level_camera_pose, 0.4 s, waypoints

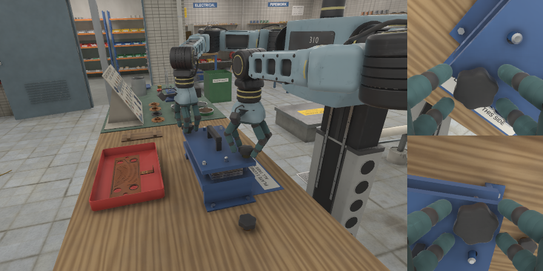R -64 297 748, 0 100 0, -42 0 91, 41, tips 19 -29 131, 19 29 131, -19 28 131, -19 -29 131. L 107 297 570, 0 100 1, -84 0 54, 41, tips 18 28 131, 19 -29 131, -19 -29 131, -19 29 130. Base. Camera 1291, -1 41 91, 100 3 0
R484574437500600500458500591041t500500500i500500500m500500500r500500500 L527574392500600501416500554041t500500500i500500500m500500500r500500500 B500500500

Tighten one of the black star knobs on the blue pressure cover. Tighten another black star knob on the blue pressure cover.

R484574437500600500400500500041 L527574392499600500416500445041
